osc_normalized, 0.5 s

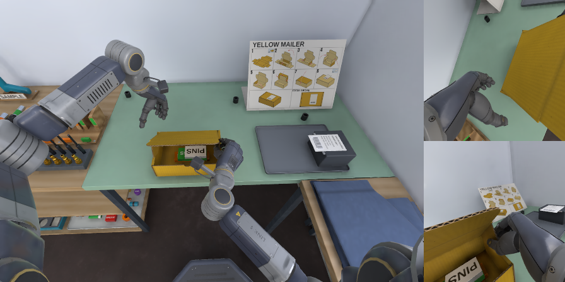R 510 -46 873, 79 27 -55, 52 -77 37, 0, tips 19 39 124, 21 59 128, 4 48 124, -12 48 121, -27 49 109. L 587 180 926, -28 29 -91, -78 49 40, 85, tips 15 3 124, 20 -96 125, 4 -96 125, -12 -96 122, -27 -96 107. Base. Camera 109 -2 1400, 62 -3 -78, -4 -100 0

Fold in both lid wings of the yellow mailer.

[0.000, -0.007, 0.000, 0.000, 0.000, 0.000, 1.00, 0.000, 0.000, 0.000, 0.000, 0.000, 0.000, 0.000, 0.000, 0.000, 0.000, 0.000, 0.000, 0.000, 0.000, 0.000, 0.164, -0.406, -0.242, 0.212, 0.280, -0.558, -0.76, 0.000, 0.000, 0.000, 0.000, 0.000, 0.000, 0.000, 0.000, 0.000, 0.000, 0.000, 0.000, 0.000, 0.000, 0.000, 0.000, 0.000, 0.000]
